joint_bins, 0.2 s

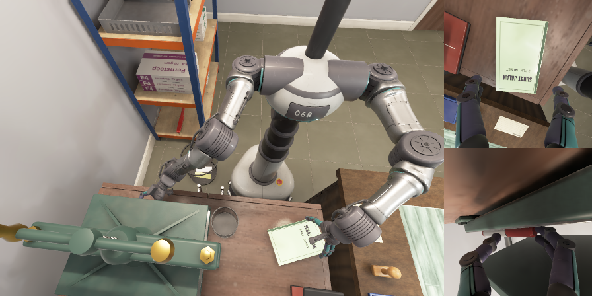R joints 95 11 -37 87 6 49 -46, 403 -482 14, 72 -58 -38, 65 75 10, 42, tips 0 -27 96, 8 26 97, -8 26 97. L joints 97 13 74 63 105 74 -113, 433 48 74, 5 -11 -99, -94 -34 -1, 83, tips 0 50 96, 8 -49 97, -8 -49 97. Torso joints 302. Camera 504 -200 700, -46 -6 -89, -10 99 -1

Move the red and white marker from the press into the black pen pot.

127 125 124 132 138 123 122 128 128 128 128 128 128 128 128 128 128 128 128 128 128 128 128 128 255 128 128 128 128 128 128 128 128 128 128
